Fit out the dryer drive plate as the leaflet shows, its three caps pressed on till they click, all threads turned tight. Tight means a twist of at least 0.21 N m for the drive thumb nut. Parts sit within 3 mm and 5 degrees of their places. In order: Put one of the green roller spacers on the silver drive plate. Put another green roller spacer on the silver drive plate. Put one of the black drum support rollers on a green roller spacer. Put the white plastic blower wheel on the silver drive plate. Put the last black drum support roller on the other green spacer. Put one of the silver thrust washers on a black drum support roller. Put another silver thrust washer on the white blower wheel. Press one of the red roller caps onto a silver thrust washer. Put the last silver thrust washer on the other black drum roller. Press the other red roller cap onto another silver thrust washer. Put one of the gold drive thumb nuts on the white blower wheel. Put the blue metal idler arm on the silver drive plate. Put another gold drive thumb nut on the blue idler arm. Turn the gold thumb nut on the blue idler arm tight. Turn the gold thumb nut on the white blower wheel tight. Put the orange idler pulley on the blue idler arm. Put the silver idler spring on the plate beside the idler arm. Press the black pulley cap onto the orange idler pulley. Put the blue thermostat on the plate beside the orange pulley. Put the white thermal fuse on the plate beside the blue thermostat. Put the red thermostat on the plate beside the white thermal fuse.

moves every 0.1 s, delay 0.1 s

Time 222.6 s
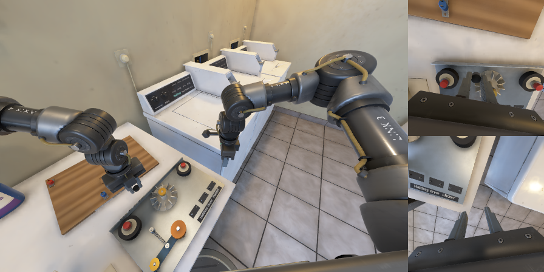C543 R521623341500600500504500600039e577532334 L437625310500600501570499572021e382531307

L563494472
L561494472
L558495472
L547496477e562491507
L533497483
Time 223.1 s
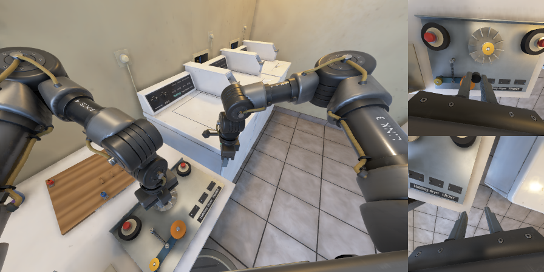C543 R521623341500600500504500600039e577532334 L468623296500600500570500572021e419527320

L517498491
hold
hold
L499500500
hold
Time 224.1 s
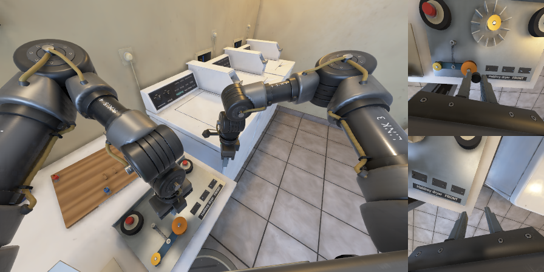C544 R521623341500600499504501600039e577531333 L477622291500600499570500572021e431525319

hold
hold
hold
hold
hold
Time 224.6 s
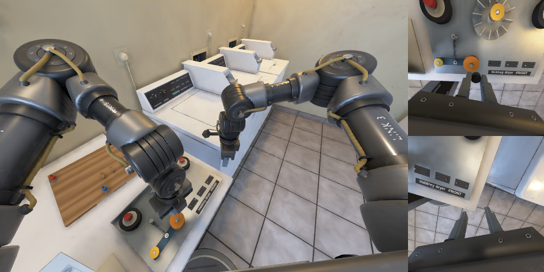C544 R520623341500600500504500600039e576531333 L476622291500600500570500572021e430525320

hold
hold
hold
hold
hold
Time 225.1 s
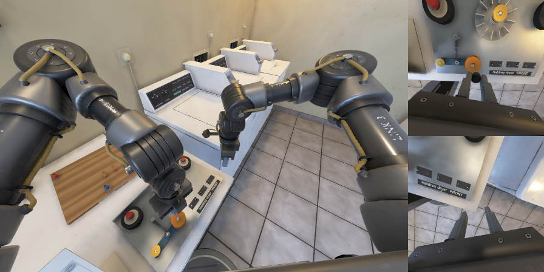C543 R521623341500600500504500600039e577531334 L476622292500600500570500572021e430525321

L498511497
L498523496
L497532497
L497533498
L497527498
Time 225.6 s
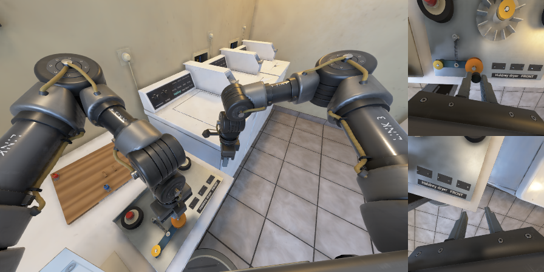C543 R521623341500600500504500600039e577531335 L476629291500600500570500572021e432532323

L498517498501500500500
L499510499
L500507499
L500506500
L500506501
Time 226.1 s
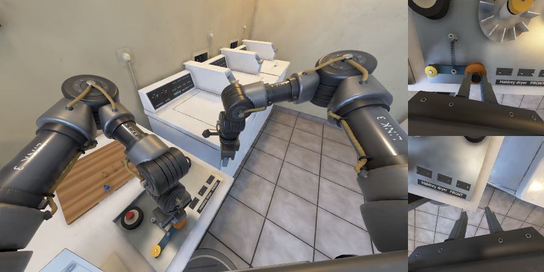C543 R521623341500600500504500600039e577531335 L475638290500600500570500572021e433542325

hold
hold
hold
L500495500
L500485500
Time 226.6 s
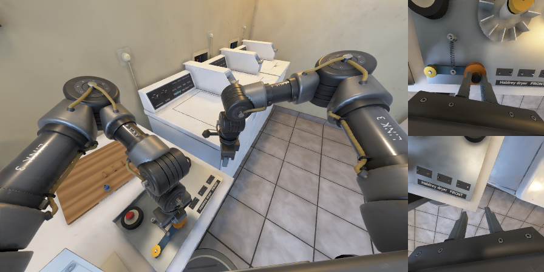C543 R521623341500600500504500600039e577532335 L475638291500600500570500572021e433542325

L500476500
L500472499
L500474499
L500477500e496474494
L500486500e497483496
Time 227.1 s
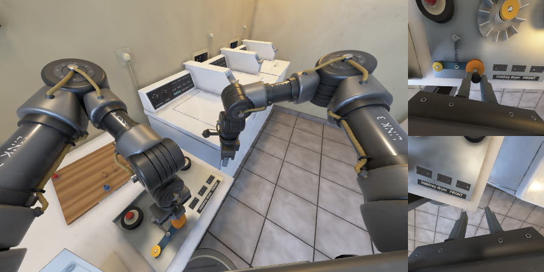C543 R521623341500600500504500600039e577531334 L475629290500600501570499572021e432532323

Le499492498
hold
hold
L500514499503500503500
L500527498505499506500e540514502
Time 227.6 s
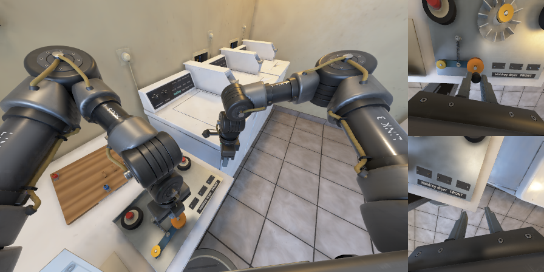C543 R521623341500600500504500600039e577531334 L475624290500600500570500572021e432528322

L501531498506499507500e548512500
L501525499506500505500e540510498
L500518499503500503500e523511499
L498512499
L498509500
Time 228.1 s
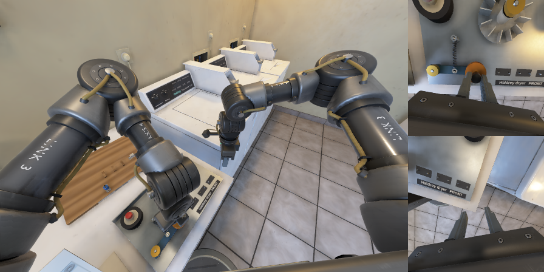C543 R520623341500600500504500600039e576531334 L475637290491599508569500572021e448534322

L499507500
L500505500
hold
hold
hold
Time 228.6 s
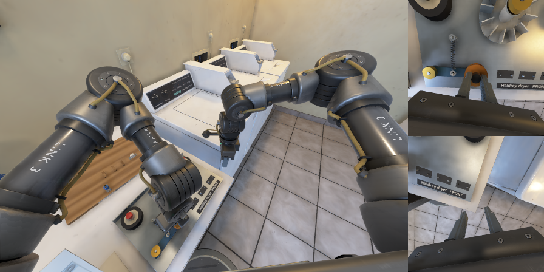C543 R521623341500600500504500600039e577532334 L475640290491599508569500572021e449537323

L500503500
L500506500
L500509500501501500500
L500512500
hold
